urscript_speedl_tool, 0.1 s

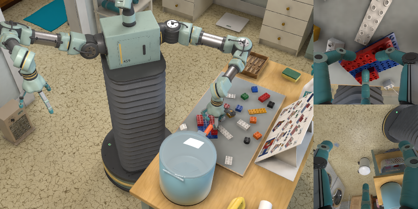R -525 1087 1049, 0 100 0, 96 0 27, 142, tips 0 -82 147, 71 41 147, -71 41 147. L 277 1379 1167, 0 100 0, 3 0 -100, 44, tips 0 30 132, 26 -15 132, -26 -15 132. Base. Camera 1426, -1 73 69, 100 1 0

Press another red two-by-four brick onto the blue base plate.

speedl(in_tool([0.000, -0.003, 0.001, 0.00, 0.00, 0.00]), a=5) # right
rq_move(0) # right
set_thumb([0.000, 0.000, 0.000]) # right
set_index([0.000, 0.000, 0.000]) # right
set_middle([0.000, 0.000, 0.000]) # right
speedl(in_tool([-0.001, -0.002, 0.081, 0.00, 0.00, 0.00]), a=5) # left
rq_move(177) # left
set_thumb([0.000, 0.000, 0.000]) # left
set_index([0.000, 0.000, 0.000]) # left
set_middle([0.000, 0.000, 0.000]) # left
set_base([0.000, 0.000, 0.00])
